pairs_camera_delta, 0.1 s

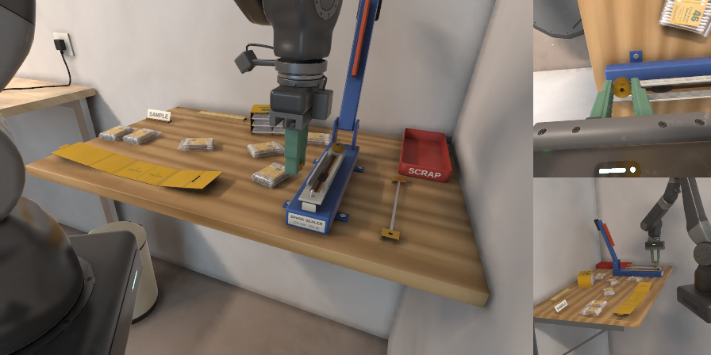R 45 -25 481, -1 88 47, 39 -43 81, 23. Base. Camera 309, 1 -88 -47

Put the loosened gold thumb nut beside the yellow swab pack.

position x=-15 y=-7 z=+11 rotation rx=-0.3 ry=+22.4 rz=+12.1 grip=-23 | base forward=+0 left=+0 turn_left=+0.0
